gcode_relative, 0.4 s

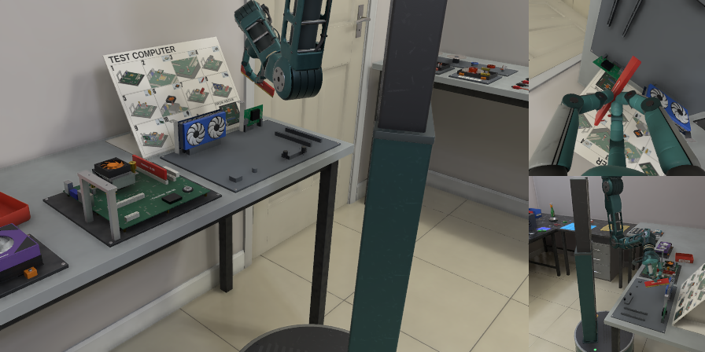R 290 -377 196, 24 -39 -89, 50 83 -23, 1, tips 0 -14 151, 5 3 151, -5 3 152. Base. Camera -83 1042 579, 21 -88 -43, -97 -25 2

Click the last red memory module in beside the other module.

G91 G1 X65.9 Y64.7 Z-18.3 A0.0 B-8.6 C2.2 S25.3
